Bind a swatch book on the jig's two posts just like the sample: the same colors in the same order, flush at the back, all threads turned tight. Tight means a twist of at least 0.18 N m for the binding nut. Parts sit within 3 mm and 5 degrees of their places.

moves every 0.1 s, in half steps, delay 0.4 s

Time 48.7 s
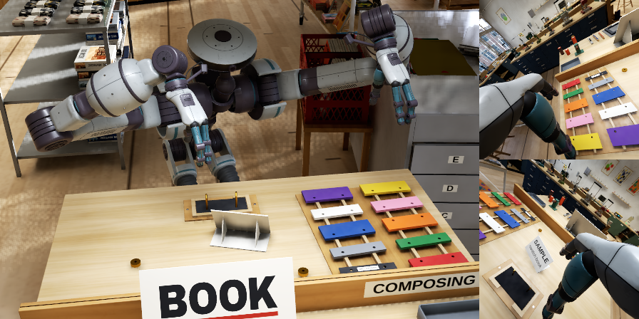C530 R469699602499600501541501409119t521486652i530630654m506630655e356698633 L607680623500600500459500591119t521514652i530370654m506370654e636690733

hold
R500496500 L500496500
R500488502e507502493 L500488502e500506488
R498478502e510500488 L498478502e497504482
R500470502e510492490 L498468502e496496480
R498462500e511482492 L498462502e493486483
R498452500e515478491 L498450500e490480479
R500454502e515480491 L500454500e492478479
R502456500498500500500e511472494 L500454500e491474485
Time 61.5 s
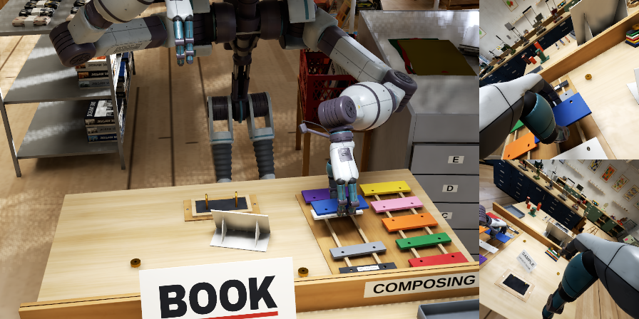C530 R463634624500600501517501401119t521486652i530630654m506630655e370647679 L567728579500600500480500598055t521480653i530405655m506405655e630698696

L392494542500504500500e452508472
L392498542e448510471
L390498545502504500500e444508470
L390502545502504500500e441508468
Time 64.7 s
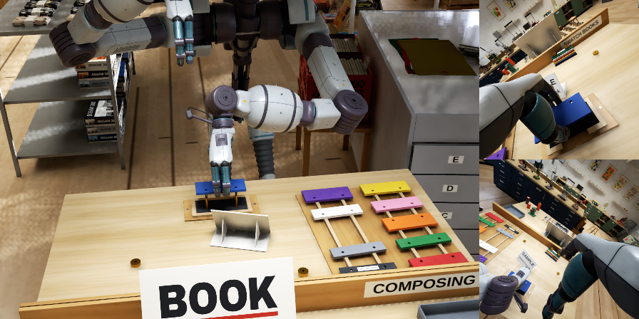C530 R463634624500600501517501401119t521486652i530630654m506630655e370647679 L484736611500600500488500599055t521481653i530405655m506405655e586708677

L500512500
L500510500
L500512500
L500510500
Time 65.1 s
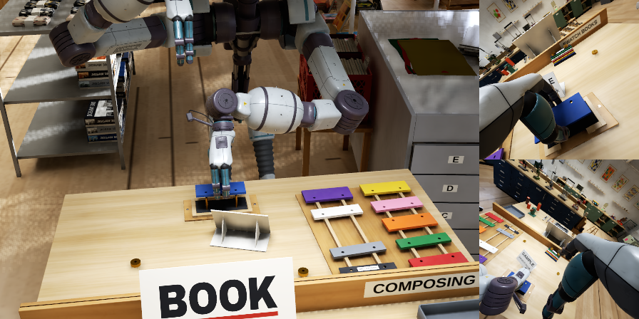C530 R463634624500600501517501401119t521486652i530630654m506630655e370647679 L484738611500600499489501599055t521481653i530405655m506405655e587709678

L500512500
L500514500
L500500500
hold
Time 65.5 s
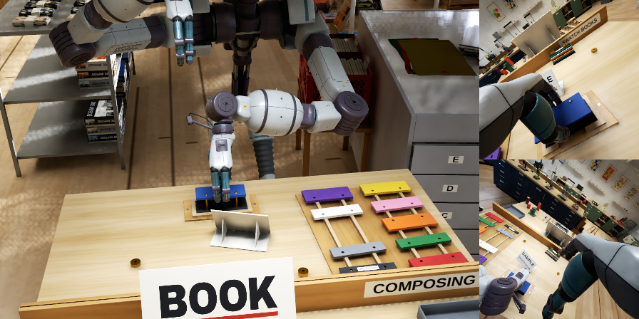C530 R463634624500600501517501401119t521486652i530630654m506630655e370647679 L484741611500600499489501599055t521481653i530405655m506405655e587710678

hold
hold
hold
hold
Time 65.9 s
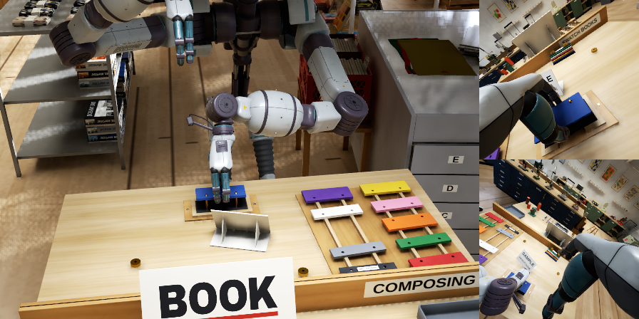C530 R463634624500600501517501401119t521486652i530630654m506630655e370647679 L484741611500600499489501599055t521481653i530406655m506405654e587710679

hold
L500502498
L502504498502498500500
L502508498
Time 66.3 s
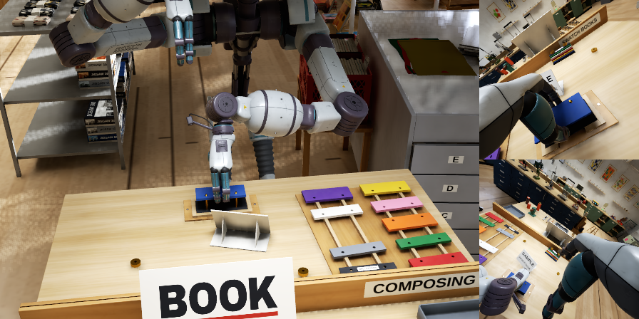C530 R463634624500600501517501401119t521486652i530630654m506630655e370647679 L484741611500600499489501599055t521481653i530406655m506405654e587710679

L502514498
L500518500502500500500
L500500500500500500500
hold
hold
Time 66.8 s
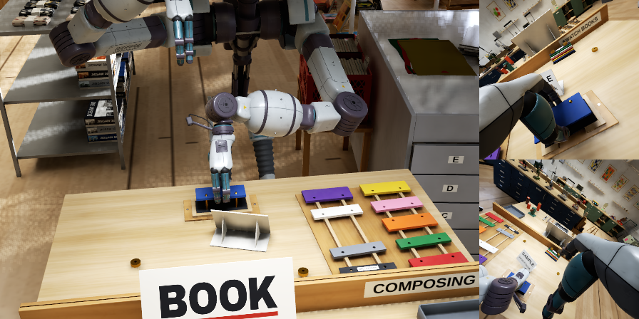C530 R463634624500600501517501401119t521486652i530630654m506630655e370647679 L484741611500600499488501599055t521481653i530406655m506405654e587710679

L502500500502500500500
Lt502484498
L500498500
hold
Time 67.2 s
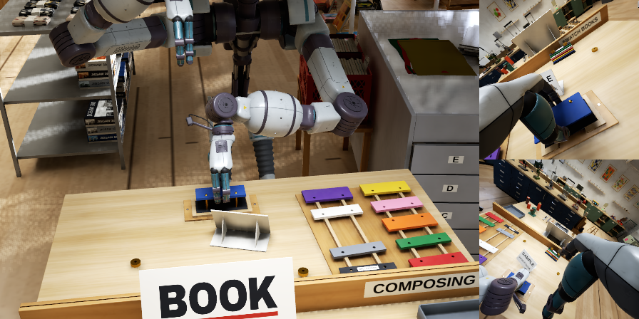C530 R463635624500600501517501401119t521486652i530630654m506630655e370647679 L484741611500600499488501599055t521481653i530406655m506405654e587711679

L500502498
L500504500
L500504500
L500504500
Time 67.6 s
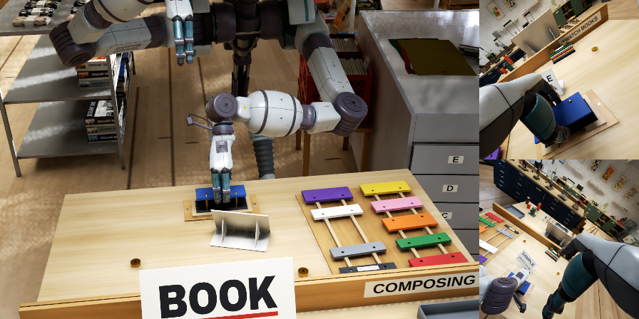C530 R463634624500600501517501401119t521486652i530630654m506630655e370647679 L484741611500600500488500599055t522481653i530406655m506405654e587711679

L500504500
L500506500
L500504500
hold
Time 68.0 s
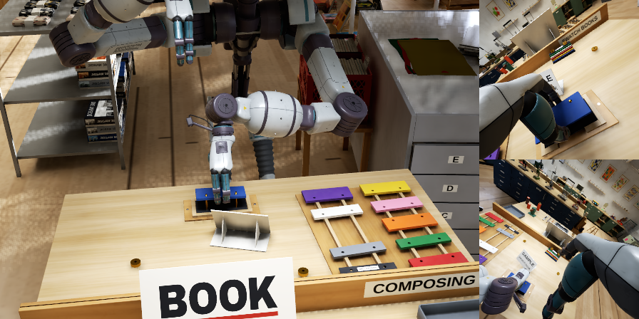C530 R463634624500600501517501401119t521486652i530630654m506630655e370647679 L484742611500600500488500599055t522481653i530406655m506405655e587711679

hold
hold
L500500500
L500498498
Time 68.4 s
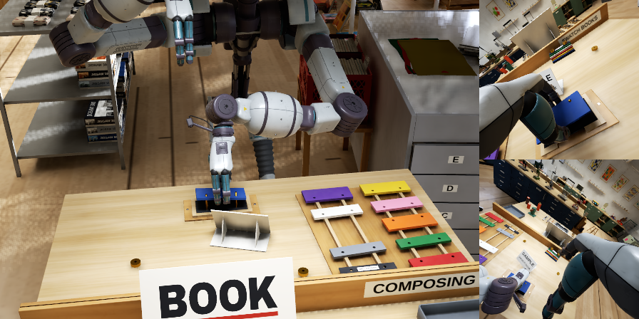C530 R463634624500600501517501401119t521486652i530630654m506630655e370647679 L484742611500600500488500599055t522481653i530406655m506405655e587711679

hold
L498496502
L499498504
L498500502
L500504500
L500504500
L500504500
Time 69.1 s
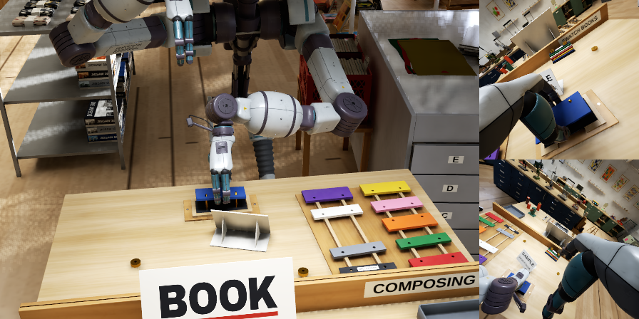C530 R463634624500600501517501401119t521486652i530630654m506630655e370647679 L484742611500600500488500599055t522481653i530406655m506405655e587711679

L500504500
L500504500
L500504500
L500504500
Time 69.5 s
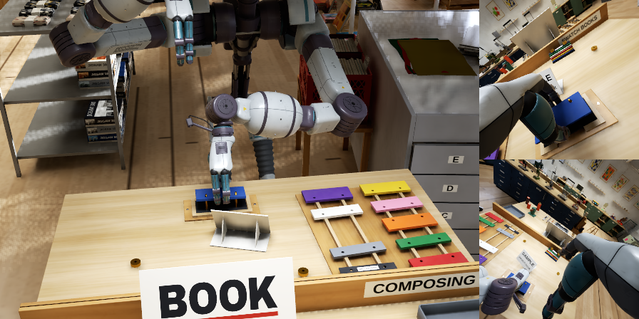C530 R463634624500600501517501401119t521486652i530630654m506630655e370647679 L484742611500600500488500599055t522481653i530406655m506405655e587711679

L500504500
L500504500t500485498m501505499
L500504500
L500504500
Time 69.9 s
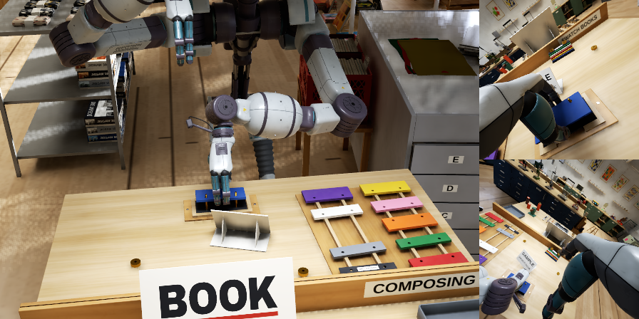C530 R463634624500600501517501401119t521486652i530630654m506630655e370647679 L484743611500600500488500599055t522481653i530406655m506405655e586712679

L500504500
L500504500
L500504500
hold
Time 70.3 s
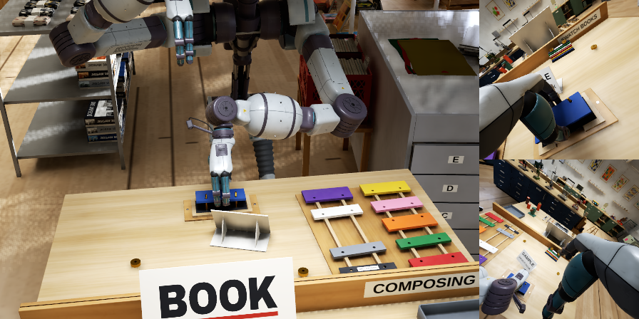C530 R463634624500600501517501401119t521486652i530630654m506630655e370647679 L484744611500600500488500599055t522481653i530406655m506405655e587712679

L500504500
L500504500
L500504500
L500502500
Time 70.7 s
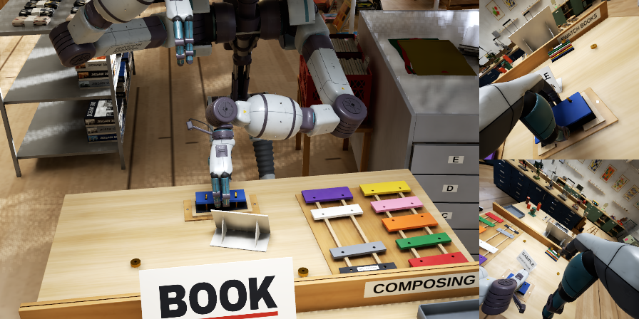C530 R463634624500600501517501401119t521486652i530630654m506630655e370647679 L484745611500600500488500599055t522481653i530406655m506405655e587713680

L500504500
L500504502
L500504502
L500504500
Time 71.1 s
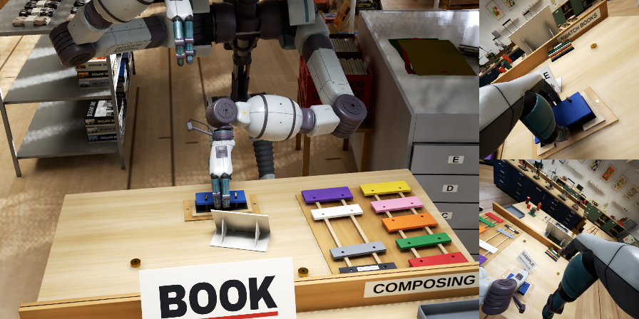C530 R463634624500600501517501401119t521486652i530630654m506630655e370647679 L484746611500600500488500599055t522481653i530406655m506405655e587713680

L500504500
L500504500
L500504500
L500504500
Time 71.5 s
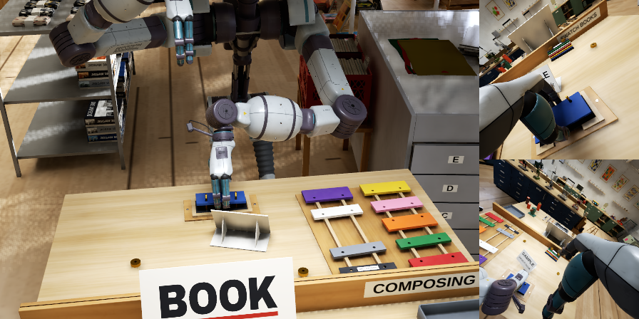C530 R463634624500600501517501401119t521486652i530630654m506630655e370647679 L484747611500600500488500599055t522481653i530406655m506405655e587714680

L500504500
L500504500
L500504500
L500504500
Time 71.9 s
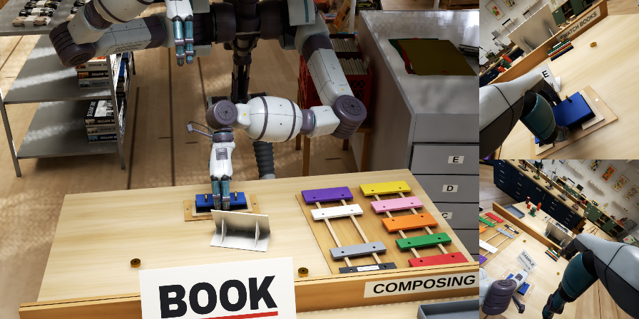C530 R463634624500600501517501401119t521486652i530630654m506630655e370647679 L484748611500600500488500599055t522481653i530406655m506405655e587714680

L500504500t502485499
L500504500
hold
L500504500
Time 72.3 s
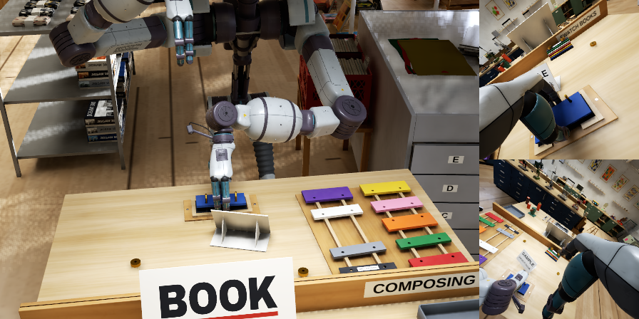C530 R463634624500600501517501401119t521486652i530630654m506630655e370647679 L484748611500600500488500599055t522481653i530406655m506405655e587714681

L500504500
L500504500
L500506500500500498500
hold
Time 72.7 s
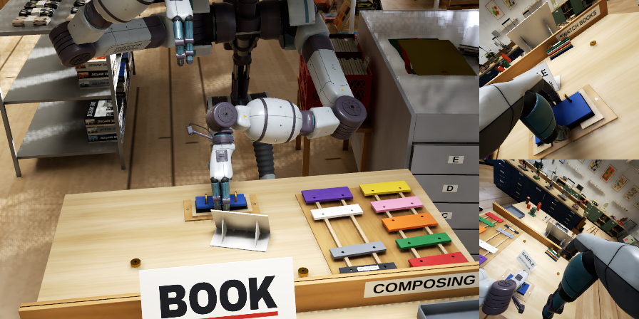C530 R463634624500600501517501401119t521486652i530630654m506630655e370647679 L484749611500600500488500599055t522481654i530406655m506405655e587715681

L500506500498498500500
L500506502496498501500
L500504502494500501500
L500502502494500501500
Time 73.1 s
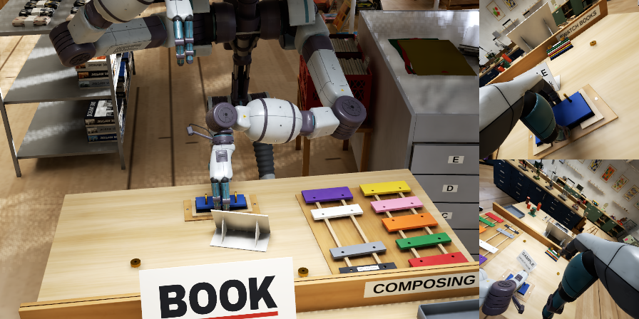C530 R463634624500600501517501401119t521486652i530630654m506630655e370647679 L484749611501600499488501599055t522481654i530406655m506405655e587715681

L500502500494500501500
L500502500494502499500
L500502500
L500504500498500498500
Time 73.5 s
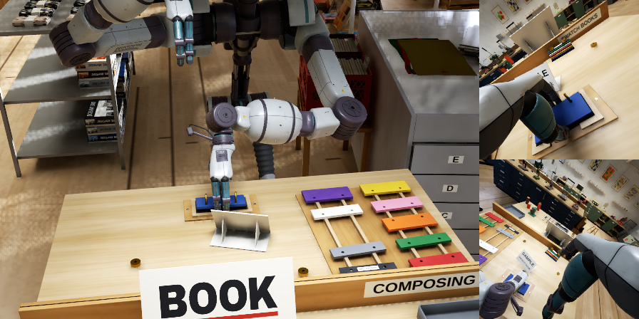C530 R463635624500600501517501401119t521486652i530630654m506630655e370647679 L484750611500600495488505599055t522481654i530406655m506405655e587716681

L500504500498500498500
L500504500498500498500
L500504500
L500504500500500498500
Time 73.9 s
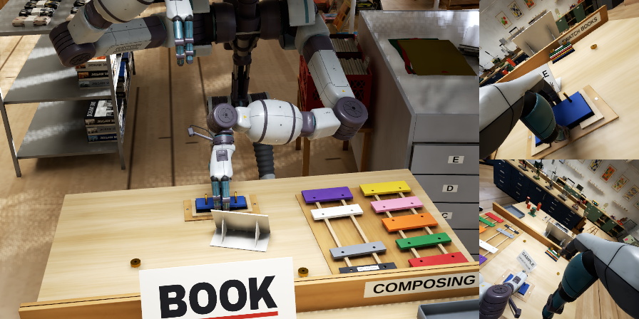C530 R463634624500600501517501401119t521486652i530630654m506630655e370647679 L484750611500600492489508599055t523481654i530406655m506405654e588716682

hold
hold
L500502500
L500500500
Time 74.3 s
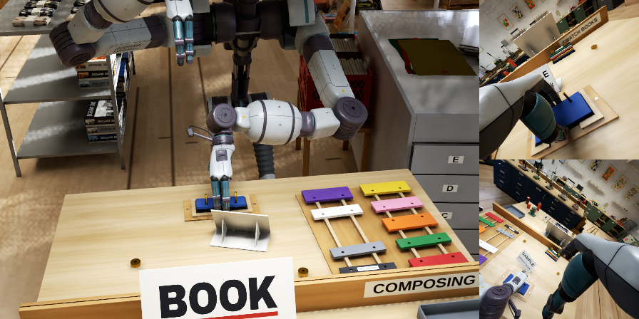C530 R463634624500600501517501401119t521486652i530630654m506630655e370647679 L484750611501600490489510599055t523481654i530406655m506405655e588716682

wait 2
Lt500485498
hold
Lt500486498i499509498m500505499
Lt500494499i500504499m500502499
Lt500501500i501500500m500499500
Li500499500
Lt500501500m500499500
Li500499500m500499500
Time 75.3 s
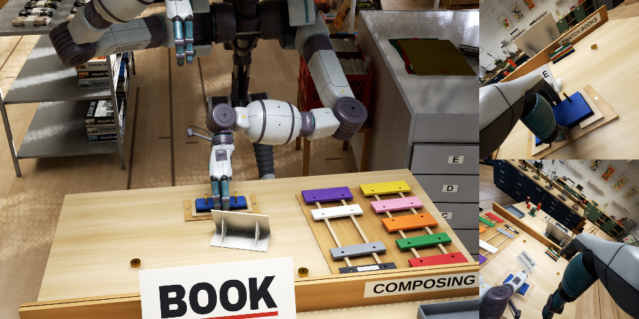C530 R463634624500600501517501401119t521486652i530630654m506630655e370647679 L484750611502600491489510599055t522481654i530405655m506405655e588716682

Lt500502500i500498500m500498500
Lt500505500i500493500m500495500
Lt500507500i500493500m500494500
Lt499504500
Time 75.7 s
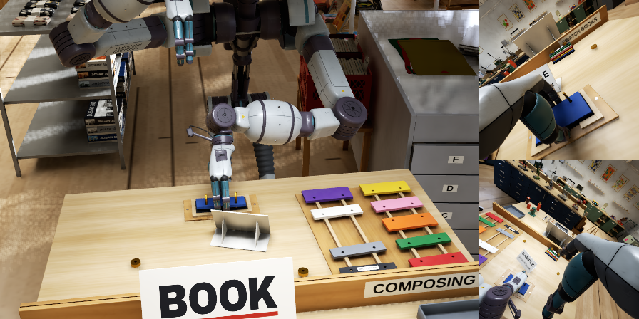C530 R463634624500600501517501401119t521486652i530630654m506630655e370647679 L484750611502600490489510599059t522483653i530404655m506404655e588716682

Lt499503500
Lt499501500
hold
hold
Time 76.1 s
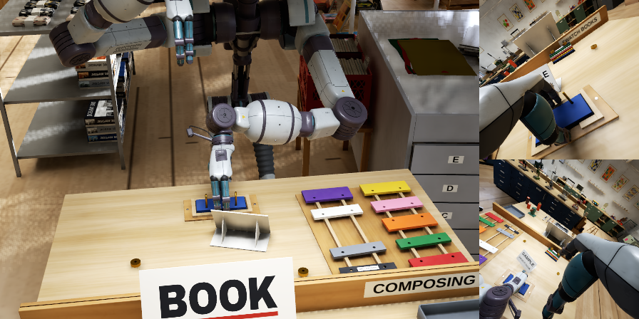C530 R463634624500600501517501401119t521486652i530630654m506630655e370647679 L484750611502600490489510599070t522488653i530397655m506398655e588716682

Lt499500500
hold
Lt499499500
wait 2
L500498500
L500492500t500499499
L500476500
L500460500t500499500
L500442500
L500430500e499466482
L508434501e505464485
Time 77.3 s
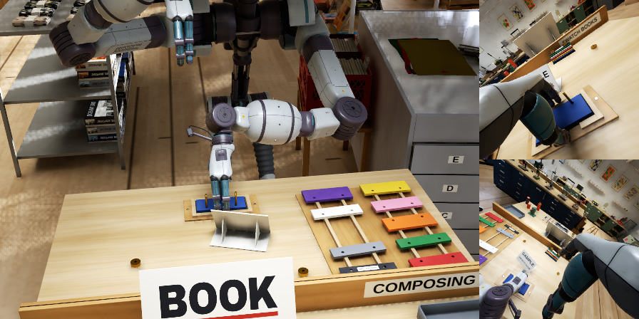C530 R463634624500600501517501401119t521486652i530630654m506630655e370647679 L484750611502600490489510599071t521488653i530396655m506397655e588716682

L523450502e519474492
L550474505e542490508
L579484508e569496520
L601494510e588498535
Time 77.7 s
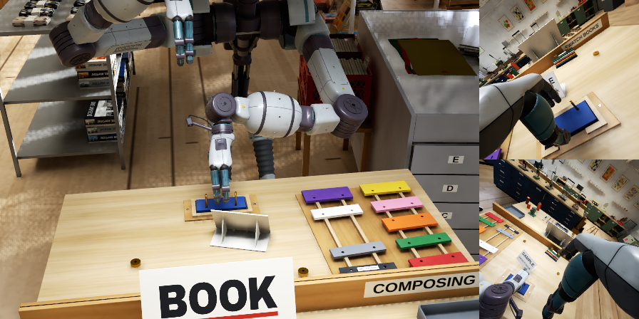C530 R463634624500600501517501401119t521486652i530630654m506630655e370647679 L484739611501600490489510599070t521487653i530396655m506397655e587712679

L612502512504500501500e596500543
L614504511e597498549
L614506511504498501500e595498553
L612510512e592496558
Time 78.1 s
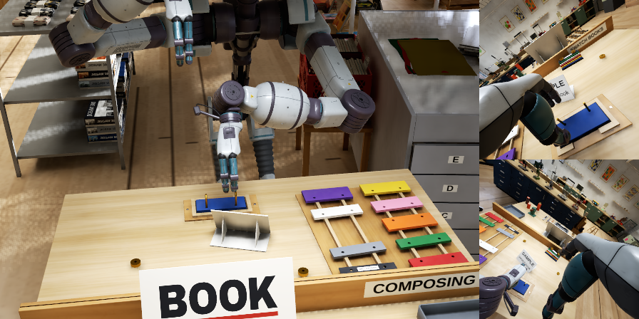C530 R462634624500600501517501401119t521486652i530630654m506630655e370647679 L493731612502599490489510599070t521487653i530396655m506397655e595708680

L614508511504498499500e589492561
L614508511e587490563
L614508511504498501500e583488566
L614508511e582486570
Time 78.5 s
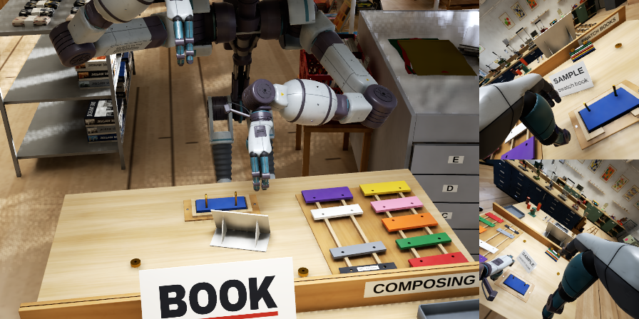C530 R463634624500600501517501401119t521486652i530630654m506630655e370647679 L516732615501600492489508599070t521487653i530396655m506397655e615708690

L614506511504498501500e579482573
L614508513e573480574
L614506511504500499500e569478575
L614510511504500499500e563476576
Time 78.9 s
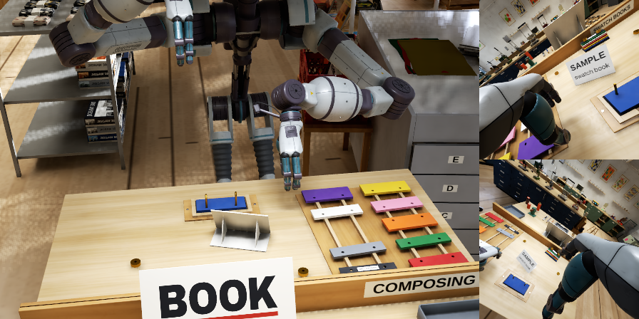C530 R463635624500600501517501401119t521486652i530630654m506630655e370647679 L539734617501600494488506599070t521487653i530396655m506397655e633707703

L614508511e559474577
L614508511502498502500e555472577
L612508514504498501500e550472574
L614506511e546468573
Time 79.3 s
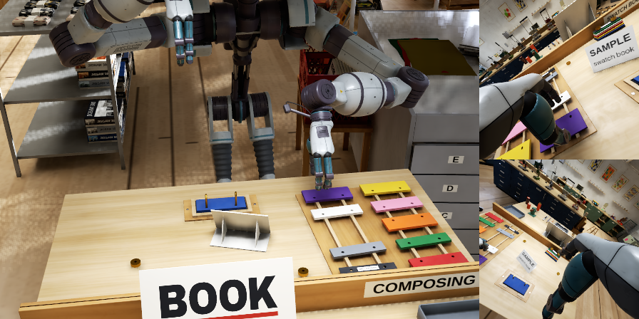C530 R463634624500600501517501401119t521486652i530630654m506630655e370647679 L562735620501600496487504599070t521487653i530396655m506397655e648703718

L612506512502498500500e542468572
L608506510e535470567
L598506510e529472560
L577506508502500500500
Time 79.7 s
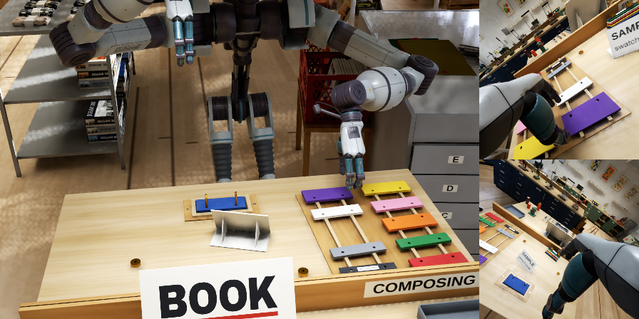C530 R463634624500600501517501401119t521486652i530630654m506630655e370647679 L585737622500600498486502599070t521487653i530396655m506397655e660697734

L552504505
L525502502
L510502500500500500500
hold
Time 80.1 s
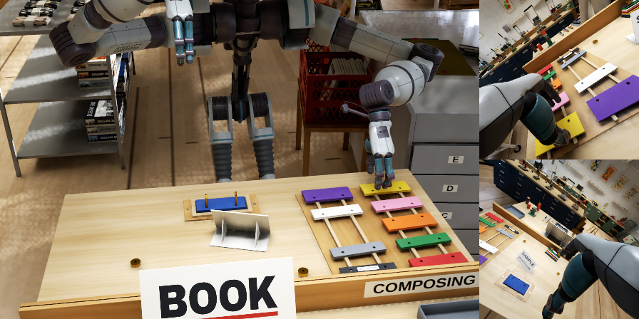C530 R463634624500600501517501401119t521486652i530630654m506630655e370647679 L607738625500600499485501599070t521487653i530396655m506397655e667691747

hold
hold
hold
hold
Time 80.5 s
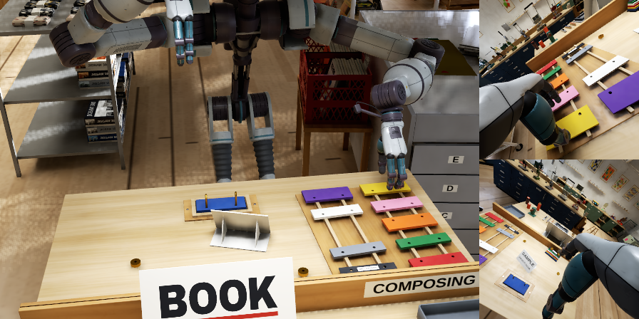C530 R463634624500600501517501401119t521486652i530630654m506630655e370647679 L614739625500600500486500599070t521487653i530396655m506397655e669689751

L497508507t500498500i500502500m500503500
L496516513i500501500m500501500
L497528519t501493500i500504500m500502500
L497534519t500498500i500502500
L499538514t500497500i500503500m500502500
L499534506t500502500i500501500m500501500
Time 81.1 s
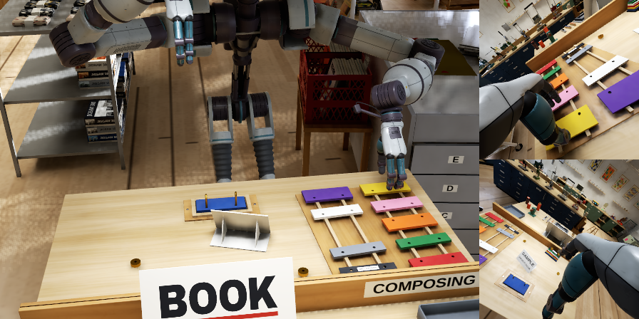C530 R463634624500600501517501401119t521486652i530630654m506630655e370647679 L614739626500600500485500599068t521486653i530397655m506398655e669689751

L500528502
L500522500
hold
L500504500
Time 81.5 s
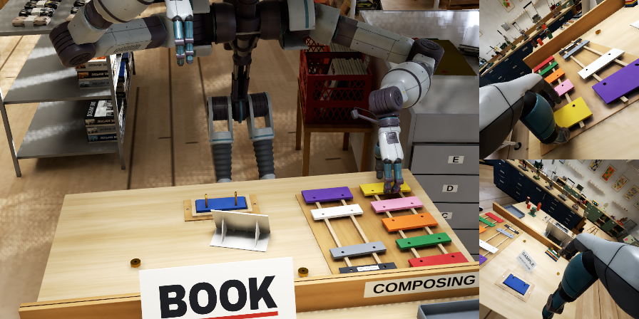C530 R463634624500600501517501401119t521486652i530630654m506630655e370647679 L613746629500600500486500599062t521483653i530400655m506400655e669691754

hold
hold
Lt500498500i500502500m500502500
Lt500495500i500505500m500505500
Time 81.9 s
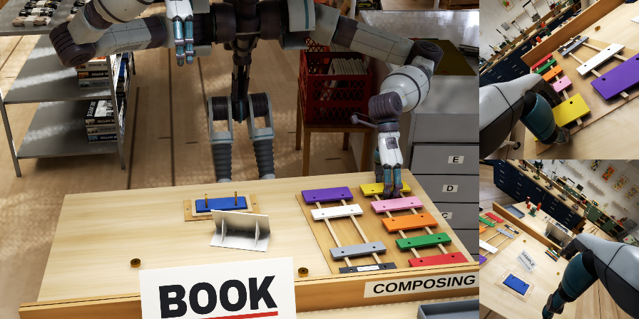C530 R463634624500600501517501401119t521486652i530630654m506630655e370647679 L613750629500600500486500599064t521484653i530400655m506400655e669692755

Li500505500
Lt500495500i500505500m500505500
Lt500496500i500505500m500505500
Lt500496500i500505500m500505500
Lt500500499i500501500m499500500
Lt500494499i500503499m500501499
Lt501488499i500506499m500502499
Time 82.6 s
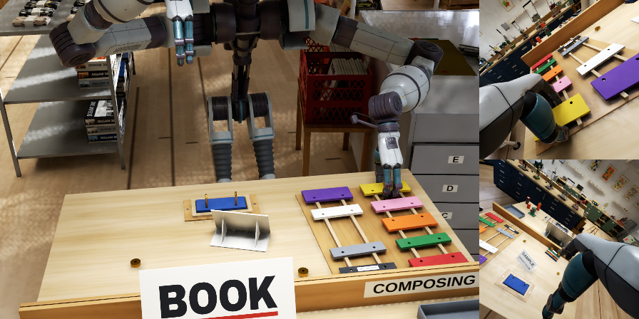C530 R463634624500600501517501401119t521486652i530630654m506630655e370647679 L613750629500600500486500599054t522480653i530405655m506405655e669692755

Lt501485498i500508498m500504498
L500498500i500508499m500504499
L500488500t501486498i500510499m500506499
L498472500
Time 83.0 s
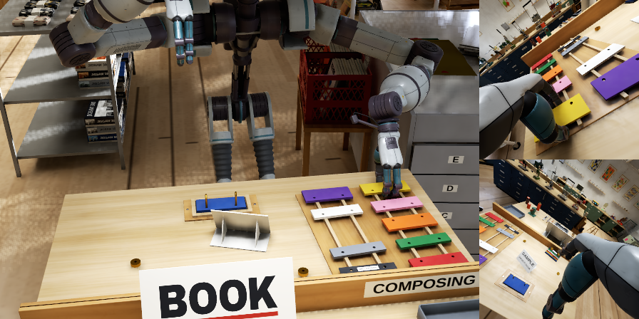C530 R463634624500600501517501401119t521486652i530630654m506630655e370647679 L613750629500600500486500599052t522479653i530408655m506407655e669692755

L489448498
L475430497e498482480
L448426491e490490459
L421436488e481502441
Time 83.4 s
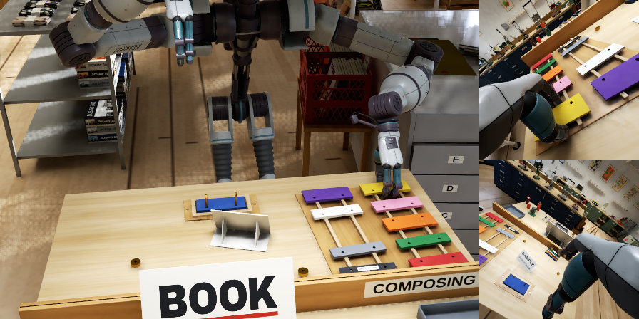C530 R463634624500600501517501401119t521486652i530630654m506630655e370647679 L613749629500600500486500599049t522477653i530408655m506407654e669692755

L397458484e470518424
L393468481e462522418
L389480482e458524414
L389484484
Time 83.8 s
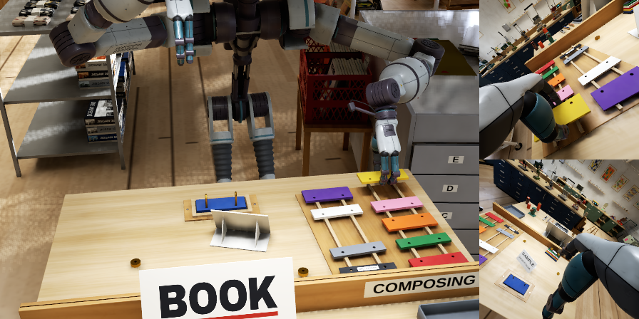C530 R463634624500600501517501401119t521486652i530630654m506630655e370647679 L608736629500600499485501599049t522477653i530408655m506408655e669689751

L389484484
L389484484500502500500
L389486484e437514414
L387486484e433510415
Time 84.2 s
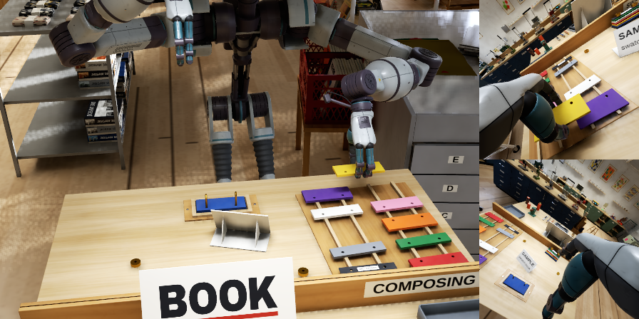C530 R463635624500600501517501401119t521486652i530630654m506630655e370647679 L587730625500600500485500599049t522477653i530408655m506408655e662693735

L387486484e429508415
L389484484
L389486484
L389484484500502500500
